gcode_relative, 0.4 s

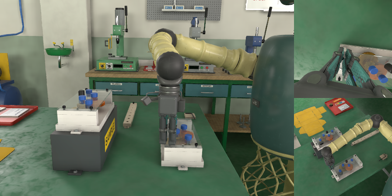R 625 267 943, 0 0 -100, -29 -96 0, 8. Base. Camera 762 1029 1271, -9 -97 -25, -100 9 2

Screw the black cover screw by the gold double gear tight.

G91 G1 X-3.7 Y-4.8 Z-0.1 A0.0 B0.2 C-44.6 S0.2
